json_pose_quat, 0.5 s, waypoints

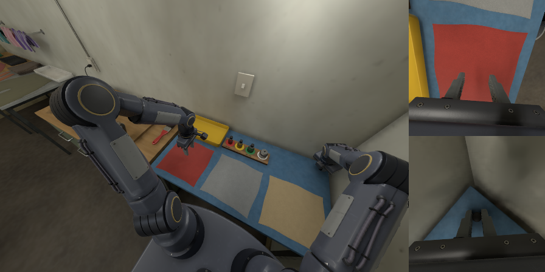R 663 -369 856, 30 -30 -90, -71 -71 0, 17. L 373 302 952, 0 0 -100, -100 0 0, 45. Base. Camera 42 37 1539, 58 31 -76, 47 -88 0
{"right": {"position": [0.663, -0.369, 0.856], "rotation": [0.085, 0.901, -0.374, 0.202], "gripper": 0.017}, "left": {"position": [0.373, 0.302, 0.952], "rotation": [0.001, 0.709, -0.705, 0.000], "gripper": 0.045}, "base": [0.000, 0.000, 0.000]}

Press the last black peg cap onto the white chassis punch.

{"right": {"position": [0.645, -0.344, 0.897], "rotation": [0.081, 0.903, -0.371, 0.199], "gripper": 0.000}, "left": {"position": [0.373, 0.303, 0.952]}, "base": [0.000, 0.000, 0.001]}
